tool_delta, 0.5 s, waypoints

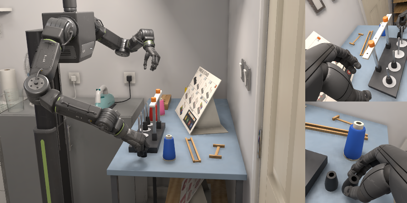R -65 542 1319, 12 87 47, 97 0 -24, 16, tips 12 23 105, 20 50 105, 5 53 105, -8 35 50, -18 34 45. L -28 294 1807, -25 94 -23, -67 0 74, 40, tips 13 -13 104, 20 -66 105, 6 -65 106, -8 -34 55, -18 -32 50. Base. Camera 1449, -1 25 97, 100 3 0

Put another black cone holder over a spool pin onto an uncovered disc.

R500498494500500500485t501507498i500496499m500497498r500500500l500500499 L500500500500500500499t500499500i500501500r500500499l500500499
